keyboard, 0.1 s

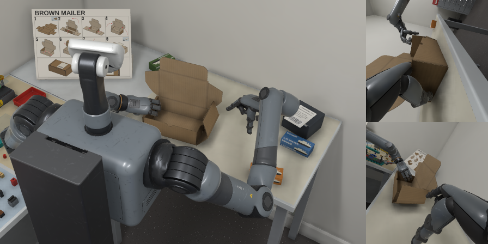R 232 1091 1231, -26 96 14, -53 -26 81, 70, tips 17 -13 122, 29 103 125, 6 44 82, -13 39 70. L -93 1209 1390, 44 70 56, -90 32 29, 7, tips 16 -35 122, 24 -57 123, 6 -61 124, -14 -66 122. Base. Camera 2035, 2 67 74, 100 -2 0

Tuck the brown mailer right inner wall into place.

R> z21 middle 0 25 10 ring -2 26 15 L> x7
